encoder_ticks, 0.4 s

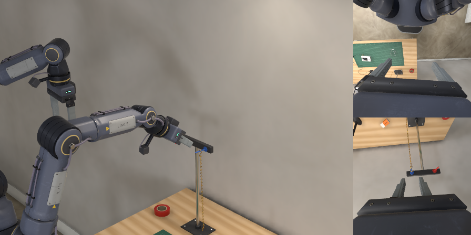R joints -36 20 -25 84 -20 32 11, 627 -153 417, 76 10 -64, -13 99 0, 36. L joints -57 13 -9 69 -12 114 45, 304 55 521, 0 0 -100, 0 100 0, 110. Torso joints 519. Camera -389 -1575 1270, 52 75 -40, 81 -58 -3
1643,2279,1758,3008,1822,2408,2175,36,1397,2190,1947,2829,1908,3343,2558,110,519

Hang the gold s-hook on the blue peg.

1606,2231,1748,3025,1792,2448,2195,36,1397,2191,1947,2828,1908,3342,2557,110,519
